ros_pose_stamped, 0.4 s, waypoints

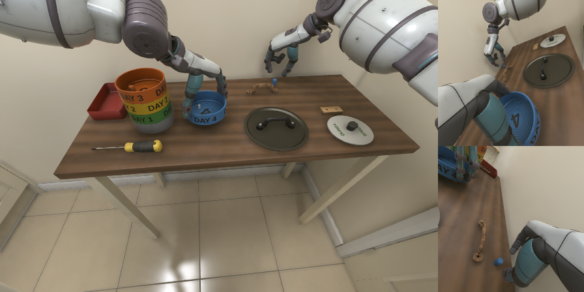R 980 -13 58, 19 -3 -98, 17 98 0, 21, tips 21 29 153, 22 87 155, 9 55 93. L 677 186 70, 1 0 -100, -86 50 -1, 119, tips 22 19 149, 30 -130 153, 6 -127 154. Base. Camera 250 22 396, 62 18 -76, 28 -96 0
right_pose: {position: {x: 0.9798, y: -0.0132, z: 0.0581}, orientation: {x: 0.087, y: 0.992, z: -0.006, w: 0.095}}
right_gripper: {position: 0.0212}
right_thumb: {thumb_x: 0.0214, thumb_y: 0.0292, thumb_z: 0.1530}
right_index: {index_x: 0.0223, index_y: 0.0870, index_z: 0.1546}
right_middle: {middle_x: 0.0089, middle_y: 0.0545, middle_z: 0.0925}
left_pose: {position: {x: 0.6765, y: 0.1858, z: 0.0697}, orientation: {x: -0.498, y: 0.867, z: -0.003, w: 0.004}}
left_gripper: {position: 0.1190}
left_thumb: {thumb_x: 0.0223, thumb_y: 0.0190, thumb_z: 0.1491}
left_index: {index_x: 0.0302, index_y: -0.1297, index_z: 0.1534}
left_middle: {middle_x: 0.0056, middle_y: -0.1273, middle_z: 0.1545}
base: {forward: 0.0000, left: 0.0000, turn_left: 0.000}

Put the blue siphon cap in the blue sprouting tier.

right_pose: {position: {x: 0.9792, y: -0.0132, z: 0.0587}, orientation: {x: 0.087, y: 0.992, z: -0.006, w: 0.095}}
right_gripper: {position: 0.0217}
right_thumb: {thumb_x: 0.0212, thumb_y: 0.0292, thumb_z: 0.1532}
right_index: {index_x: 0.0222, index_y: 0.0869, index_z: 0.1545}
right_middle: {middle_x: 0.0089, middle_y: 0.0546, middle_z: 0.0927}
left_pose: {position: {x: 0.6540, y: 0.2014, z: 0.1639}, orientation: {x: -0.467, y: 0.884, z: -0.002, w: 0.000}}
left_gripper: {position: 0.1123}
left_thumb: {thumb_x: 0.0208, thumb_y: 0.0111, thumb_z: 0.1508}
left_index: {index_x: 0.0300, index_y: -0.1203, index_z: 0.1560}
left_middle: {middle_x: 0.0056, middle_y: -0.1195, middle_z: 0.1553}
base: {forward: -0.0001, left: -0.0002, turn_left: 0.000}
